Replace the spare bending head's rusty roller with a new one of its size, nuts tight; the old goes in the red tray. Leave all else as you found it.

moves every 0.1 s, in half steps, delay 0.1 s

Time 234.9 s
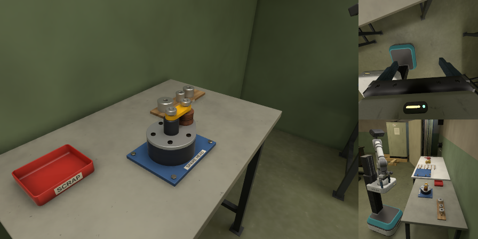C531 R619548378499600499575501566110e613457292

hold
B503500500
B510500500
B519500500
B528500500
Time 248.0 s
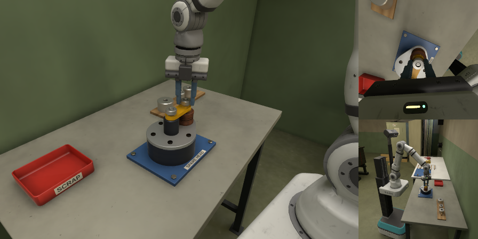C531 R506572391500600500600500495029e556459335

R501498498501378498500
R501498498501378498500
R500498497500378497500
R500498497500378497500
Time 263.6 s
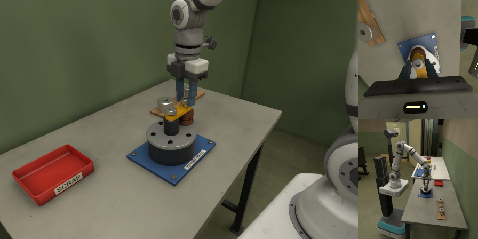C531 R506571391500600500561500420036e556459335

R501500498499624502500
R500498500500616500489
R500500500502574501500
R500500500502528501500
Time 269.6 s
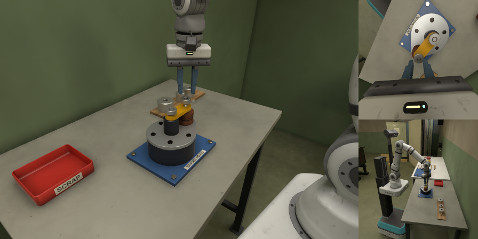C531 R506564392500600500401500490025e559458332

R497522493
R497526493
R500526497
R501522498
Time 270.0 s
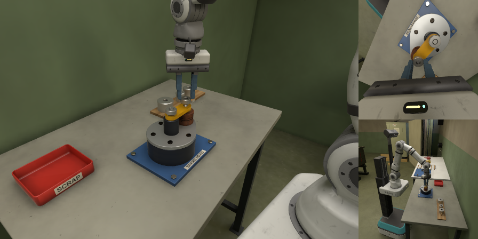C531 R506568391500600500401500490033e558459333

R500516500
hold
hold
R500500500500500500481
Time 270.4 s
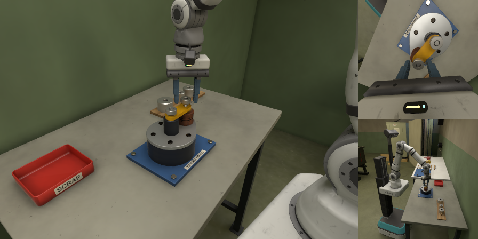C531 R506571391500600500401500490044e557459335

hold
R500500500
hold
hold
hold
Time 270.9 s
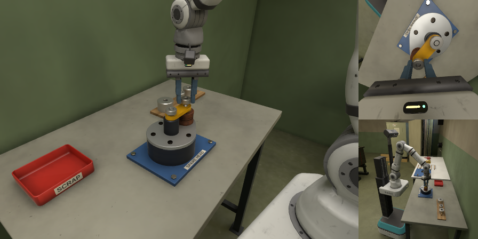C531 R506571391500600500401500490029e557459335

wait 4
R500498500
R500494500
R500490500
R500486500
R500500500
hold
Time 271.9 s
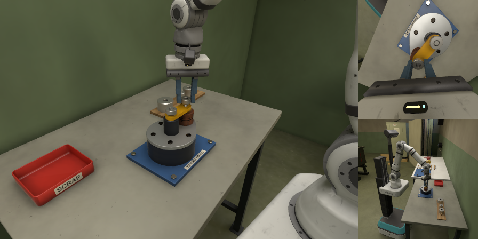C531 R506571391500600500401500490029e557459334

hold
hold
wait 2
R500502500500500500510
R500502500500500500507
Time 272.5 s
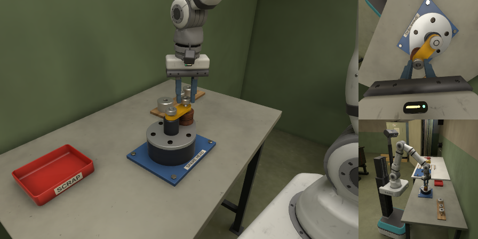C531 R506571391500600500401500490029e557459335

hold
R500502500
hold
hold
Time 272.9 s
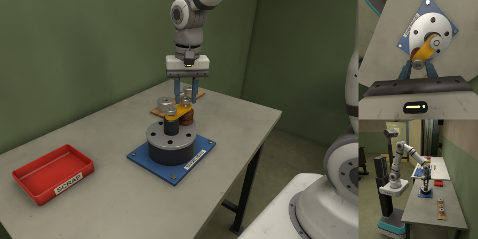C531 R506571391500600500401500490036e557459335

R500500500500510500500
R501498498500528500500
R500498500499552502500
R500500500499576502500
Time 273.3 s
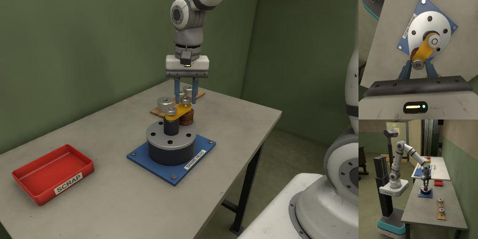C531 R506571391500600500400500503036e557459335

R500500500500594500500
R500500500500604500500
R500500500500608500500
R502500501499610502500
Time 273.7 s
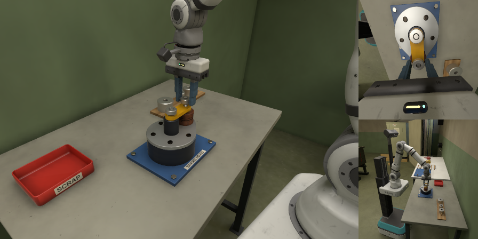C531 R506571391500600500425500566036e556459335

R500500500499612502500
R501498498500612500500
R500500500500610500500
R500500500500610500500
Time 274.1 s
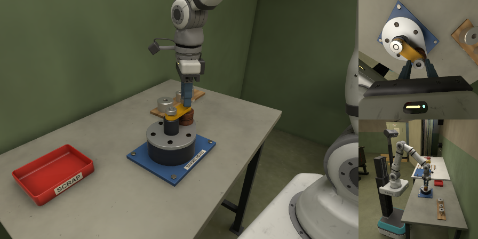C531 R506571391500600500495500600036e557459335

R500500500499612502500
R500498500499612502500
R500500500500610500500
R500500500500610500500
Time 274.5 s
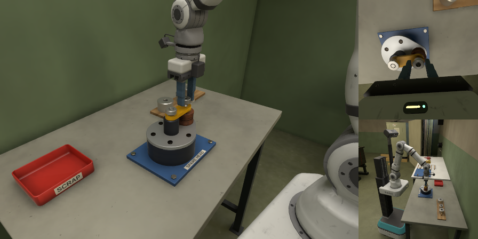C531 R506571391500600500569500573036e557459335

R500500500500608500500
R500498500502602501500
R500500500502584501500
R500500500499562502500
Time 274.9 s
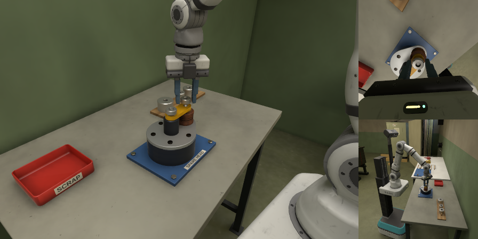C531 R506571391500600500600500506036e556459335

R501500498499538502489
R500500500500518500500
hold
hold
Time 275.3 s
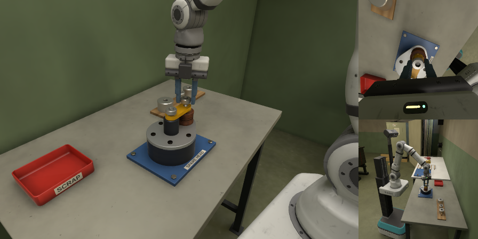C531 R506571391500600500598500482030e557459335

hold
hold
R500500500500500500495
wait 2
R500500500500450500500
R500500500500402500500
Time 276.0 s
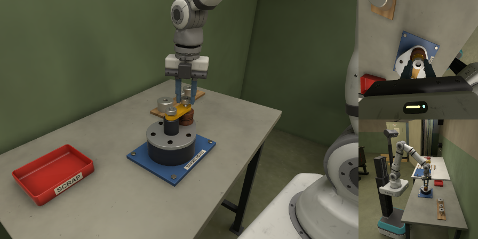C531 R506571391500600500599500485029e556459335

R500500500500382500500
R500500500501380498500
R500500500501380498500
R500498500501380498500
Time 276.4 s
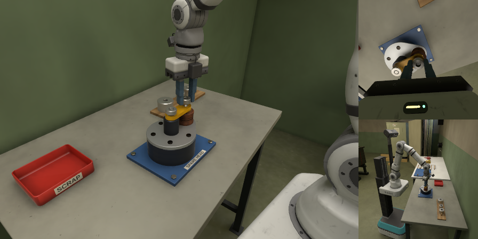C531 R506571391500600500576500565029e557459335

R500498500501380498500
R500500500501378498500
R498500499498378499500
R498500499498380499500
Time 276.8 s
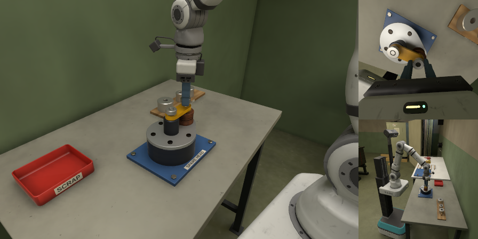C531 R506571391500600500499500600029e557459335

R498498499500380500500
R498498499500380500500
R500498497500380500500
R500500497500380500500
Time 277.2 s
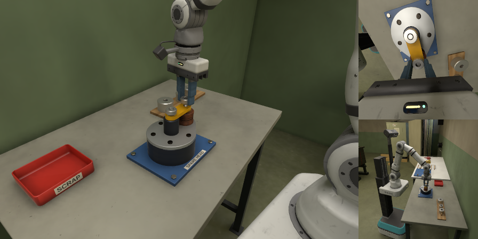C531 R506571391500600500423500564029e556459335

R500500497500380500500
R500500497500386500500
R500498497500428500500
R500498497500472500500
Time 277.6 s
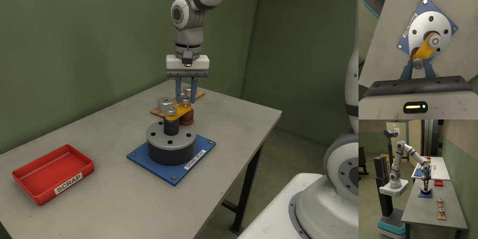C531 R506571392500600500401500488029e557459335

hold
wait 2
R501496498
R501492498
R500490497
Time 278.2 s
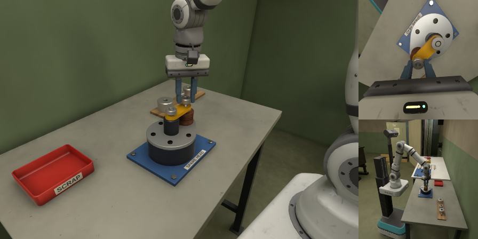C531 R506571392500600500402500482029e557459335

R500488497
R501488498
R501486498
R500490500
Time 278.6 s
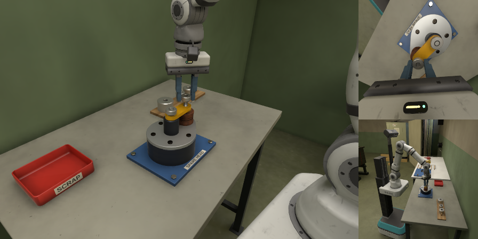C531 R506569391500600500402500483029e558459334

hold
hold
hold
R502484504500514500500
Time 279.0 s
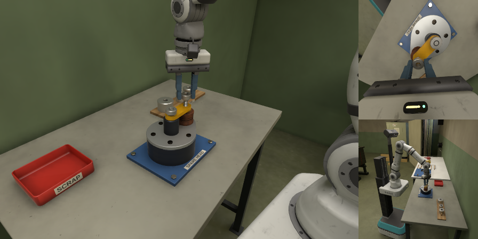C531 R506568391500600500401500483029e558459333

R506470509500528500500
R515468528500548500500
R524476546500564500500
R534494566500582500500
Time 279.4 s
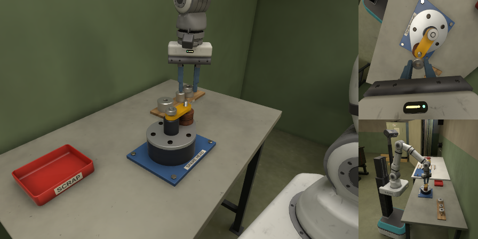C531 R508562395500600500400500509029e559458333

R540512575500592500500
R539536572500598500500
R532556565500600500500
R526572550500600500500
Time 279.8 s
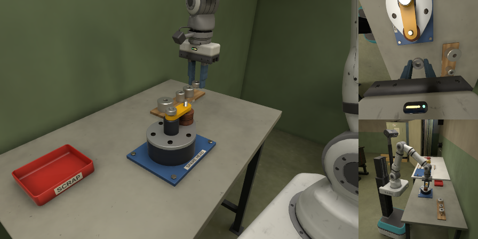C531 R516567410500600499427500569029e558461341

R519582538502600501500
R514590525503600500500
R510592517500600500500
R506592509500598500500
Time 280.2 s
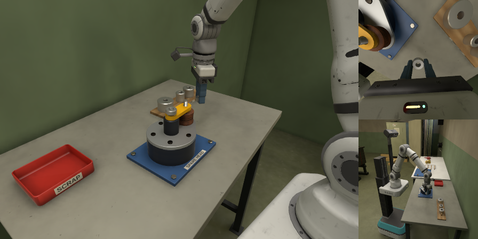C531 R519584417500600500492500600029e554466353

R504586508502594501500
R503572502502578501500
R502556501500560500500
R500540500500534500500
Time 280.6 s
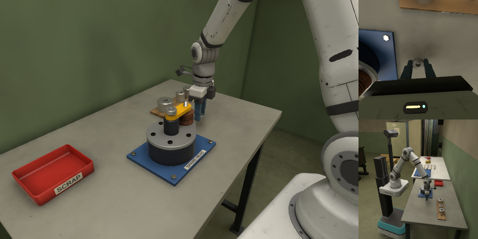C531 R520601419500600500551500586029e549473363

R500526500
R501516498
R501508498
R500504500
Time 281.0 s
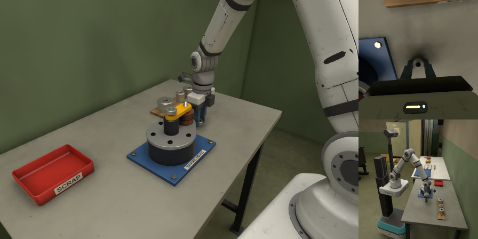C531 R520607419500600500559500581029e548476367

hold
hold
R500500500500500500513
hold
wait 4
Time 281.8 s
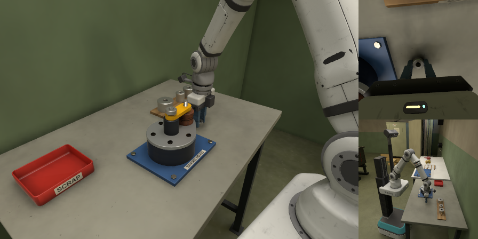C531 R520607419500600500559500581029e547476367

hold
hold
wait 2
R500488500500502500500
R500468500500504500500
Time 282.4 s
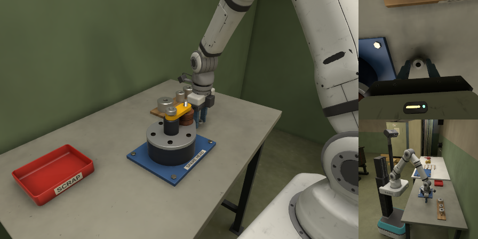C531 R520607419500600500559500581042e547476367

R498444499500524500500
R498422496500560500500
R496406492500588500500
R493400485499600502500
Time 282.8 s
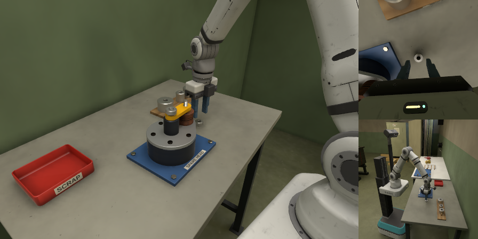C531 R520594418500600500580500560042e550472362

R486400478500604503500
R479404468500606500500
R470412452500608500500
R464424440499608502500
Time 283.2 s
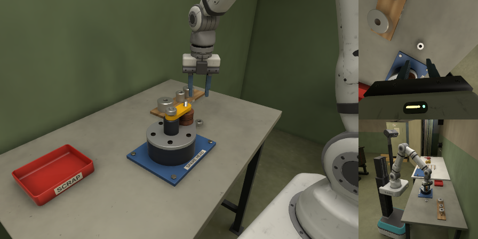C531 R516574413500600500599500489042e555464348

R458440428499606502500
R452456419499606502500
R448474414499608502500
R446488410499608502500
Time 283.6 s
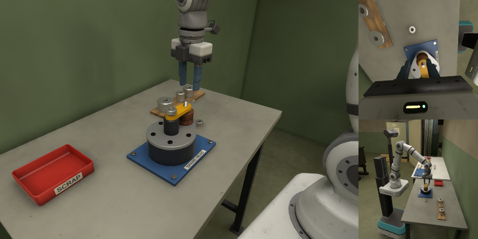C531 R507562397500600500564500423042e558459335

R450502415499602502500
R454514423499592502500
R466528444499574502500
R482538467499550502500
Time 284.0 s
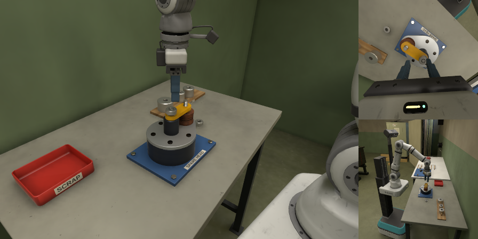C531 R497563380500600500499500400042e558458328

R494542488499528502500
R500534497
R500526500
R500516500500500500500
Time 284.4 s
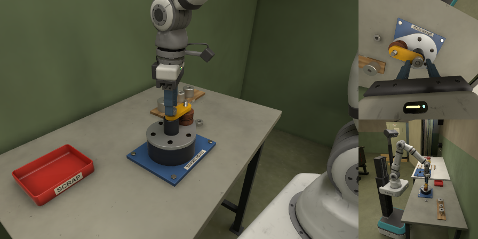C531 R496571377500600500481500402042e555459330

R500510500500500500483
hold
hold
hold
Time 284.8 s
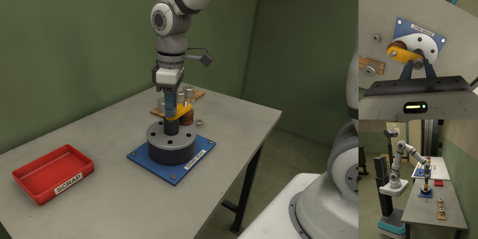C531 R496573378500600500481500402029e554459331

hold
hold
R500500497500500500495
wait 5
R501500498500452500490
R501500498500402500500
R501500498501380498500
